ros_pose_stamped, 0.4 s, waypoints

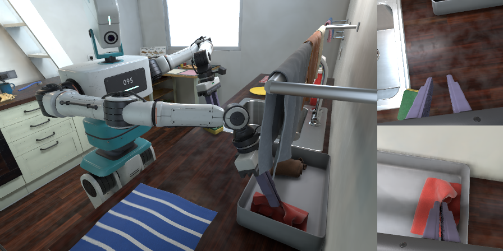R 748 -80 985, 46 2 -89, 4 -100 0, 5. L 417 229 1043, 25 1 -97, 4 -100 0, 32. Base. Camera 823 -566 1444, -52 73 -44, 83 55 -6
right_pose: {position: {x: 0.7479, y: -0.0797, z: 0.9846}, orientation: {x: -0.972, y: -0.018, z: -0.236, w: 0.006}}
right_gripper: {position: 0.0048}
left_pose: {position: {x: 0.4170, y: 0.2293, z: 1.0434}, orientation: {x: -0.992, y: -0.018, z: -0.129, w: 0.003}}
left_gripper: {position: 0.0321}
base: {forward: 0.0000, left: 0.0000, turn_left: 0.000}

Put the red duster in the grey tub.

right_pose: {position: {x: 0.7494, y: -0.1019, z: 1.0003}, orientation: {x: -0.972, y: -0.018, z: -0.235, w: 0.006}}
right_gripper: {position: 0.0066}
left_pose: {position: {x: 0.4170, y: 0.2292, z: 1.0435}, orientation: {x: -0.992, y: -0.018, z: -0.128, w: 0.004}}
base: {forward: -0.0001, left: -0.0001, turn_left: 0.000}
